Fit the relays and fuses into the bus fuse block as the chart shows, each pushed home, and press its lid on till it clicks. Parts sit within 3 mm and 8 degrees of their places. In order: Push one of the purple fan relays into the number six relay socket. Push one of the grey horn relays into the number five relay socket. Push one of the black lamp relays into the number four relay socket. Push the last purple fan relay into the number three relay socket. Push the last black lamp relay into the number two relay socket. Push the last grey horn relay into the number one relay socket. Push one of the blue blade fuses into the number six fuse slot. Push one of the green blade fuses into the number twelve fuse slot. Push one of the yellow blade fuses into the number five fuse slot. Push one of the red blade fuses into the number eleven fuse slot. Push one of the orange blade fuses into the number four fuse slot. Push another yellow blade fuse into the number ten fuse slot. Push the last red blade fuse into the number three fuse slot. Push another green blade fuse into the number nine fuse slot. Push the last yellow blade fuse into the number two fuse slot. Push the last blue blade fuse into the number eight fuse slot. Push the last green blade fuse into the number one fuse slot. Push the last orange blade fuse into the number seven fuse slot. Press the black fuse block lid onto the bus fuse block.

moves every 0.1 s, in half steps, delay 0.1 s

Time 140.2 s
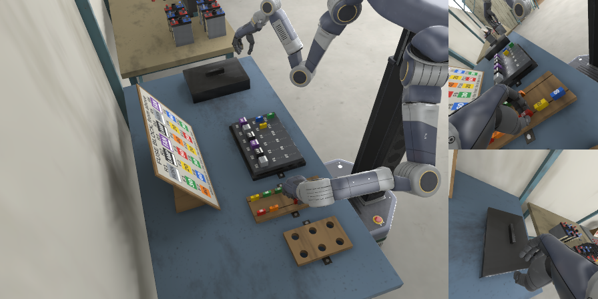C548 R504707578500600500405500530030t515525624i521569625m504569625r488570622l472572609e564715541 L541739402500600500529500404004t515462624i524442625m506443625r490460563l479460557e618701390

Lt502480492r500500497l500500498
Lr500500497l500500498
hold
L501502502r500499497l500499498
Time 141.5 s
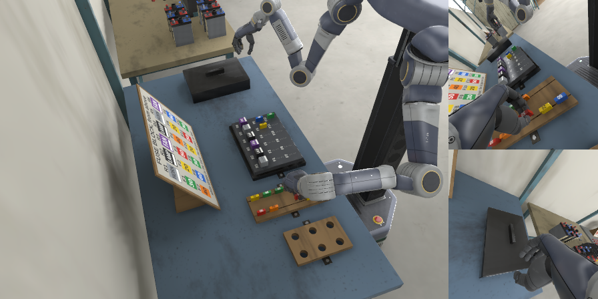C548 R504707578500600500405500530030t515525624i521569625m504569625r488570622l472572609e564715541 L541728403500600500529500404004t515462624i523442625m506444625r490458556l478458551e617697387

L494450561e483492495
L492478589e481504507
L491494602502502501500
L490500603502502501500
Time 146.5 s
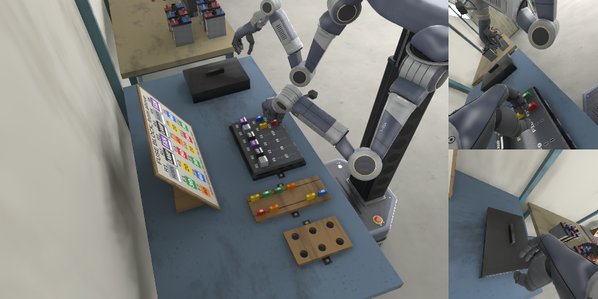C548 R504707578500600500405500530030t515525624i521569625m504569625r488570622l472572609e564715541 L531724478499600502526502403016t515469625i524438625m505438625r490460559l478460553e589700403

L511502401r500500503l501501506e552506465
L510502403498498499500r500500502
L508502402r500500502l500501504
L509502400r500500502
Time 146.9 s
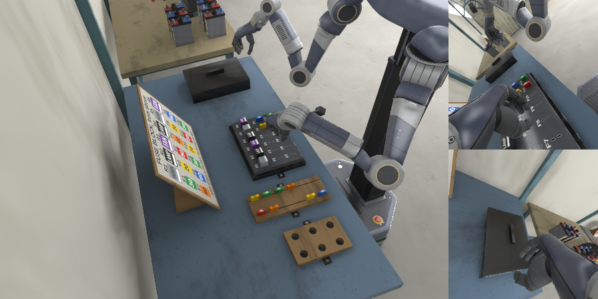C548 R504707578500600500405500530030t515525624i521569625m504569625r488570622l472572609e564715541 L533724456499600502527502404016t515469625i524438625m506437625r490460563l479461559e600702397

L509502400499498498500r500500502
L508502402r500500502
L508502402e529484473
L508504402496498499500
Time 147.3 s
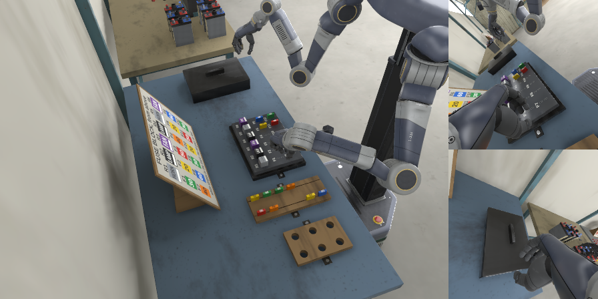C548 R504707578500600500405500530030t515525624i521569625m504569625r488570622l472572609e564715541 L535724435500600501528502404016t515469625i524438625m506437625r490460566l478461560e608700392

L507516406
L507530419
L505538449
L504540478
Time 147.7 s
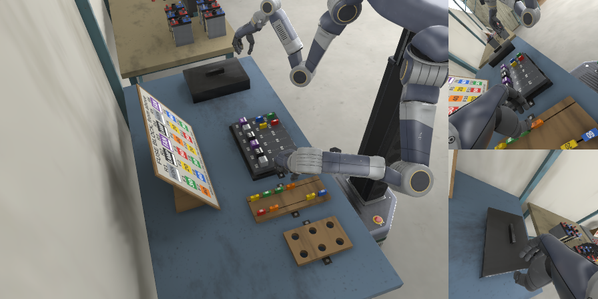C548 R504707578500600500405500530030t515525624i521569625m504569625r488570622l472572609e564715541 L536729418500600500529500404017t515469625i524438625m506437625r490460566l478461560e613699390

L502528494
hold
L501502502
hold
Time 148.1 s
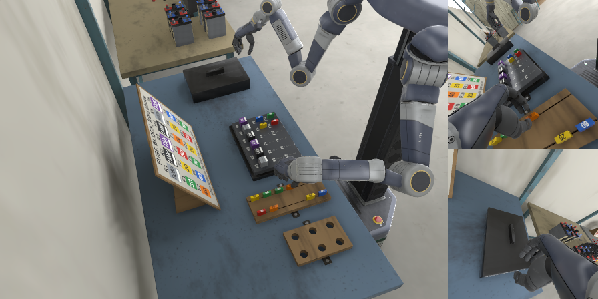C548 R504707578500600500405500530030t515525624i521569625m504569625r488570622l472572609e564715541 L536733417500600500529500404017t515469625i524438625m506437625r490460566l478461560e614700391

L502504501
L504516501
L504528501t500495500i500503500m500504500
L504532501t500494500i500504500m500505500
L502528501t500494500i500504500m500505500e508504502
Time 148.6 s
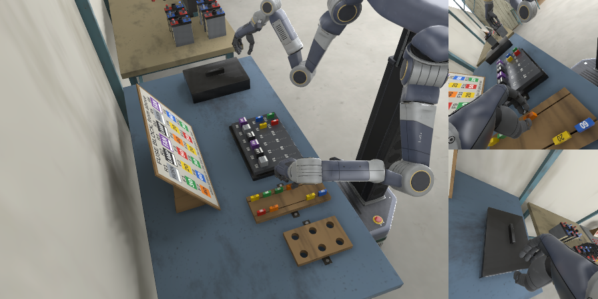C548 R504707578500600500405500530030t515525624i521569625m504569625r488570622l472572609e564715541 L536737417500600500529500404013t515467625i524439625m506439625r490460566l478461560e615702392

L502518501t500495500i500504500m500505500
Lt500499500i500504501m500505500
Lt500498499i500499500m500501499
Lt501489496i499503498m500504497r500500499l501500499
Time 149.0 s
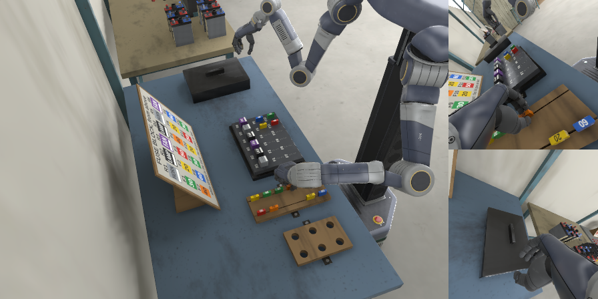C548 R504707578500600500405500530030t515525624i521569625m504569625r488570622l472572609e564715541 L536739417500600500529500404006t515465625i524443626m506444626r490460566l478461560e615702392

L502504499t502481493i498506497m499507496r500500497l501500497
Lt502477491i498510496m499510495
Lr500500497l501500497
Lt502480492r500500497l501499497
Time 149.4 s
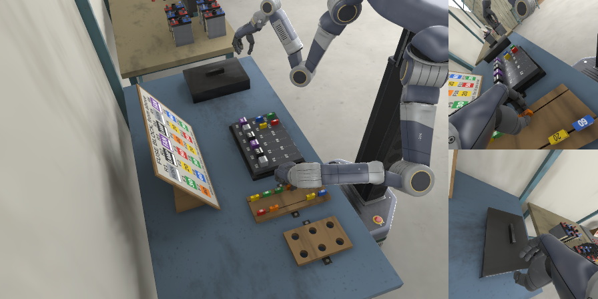C548 R504707578500600500405500530030t515525624i521569625m504569625r488570622l472572609e564715541 L537740417500600500529500404004t515462624i523442625m506443625r490460563l479461557e615702392

L501498502
L501482502r500500497l500500498
L502460501r500499497l500500498
L501436502
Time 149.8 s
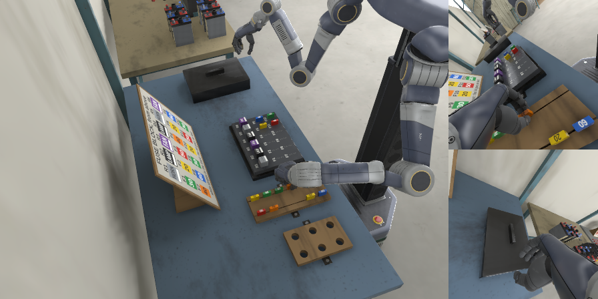C548 R504707578500600500405500530030t515525624i521569625m504569625r488570622l472572609e564715541 L537737417500600500529500404004t515462624i523443625m506443625r490460559l479461554e615701391

L500420508
L491434537502502501500r500499498l500499499
L484460568e465488498
L480482588e462494508
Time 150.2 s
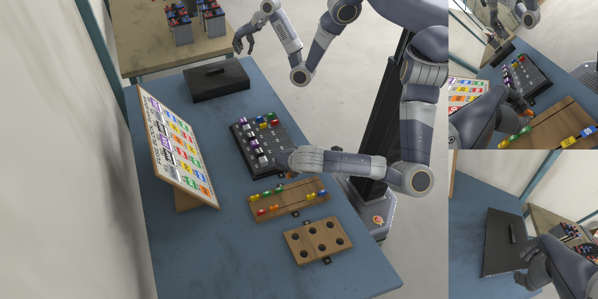C548 R504707578500600500405500530030t515525624i521569625m504569625r488570622l472572609e564715541 L535722422500600501528501404004t515462624i523442625m506443625r490459557l479460552e609697389

L480496596r499499499l500499499e460502515
L480502596502502501500e458504521
L480502596e454502522
L480500596e453498526
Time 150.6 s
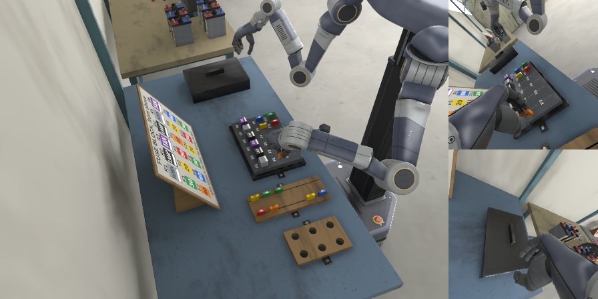C548 R504707578500600500405500530030t515525624i521569625m504569625r488570622l472572609e564715541 L530721443500600501527501404004t515462624i523442625m506443625r490458556l478459551e599697392

L480500596502502501500e450496527
L479502594
L479504594
L480514588501500502500
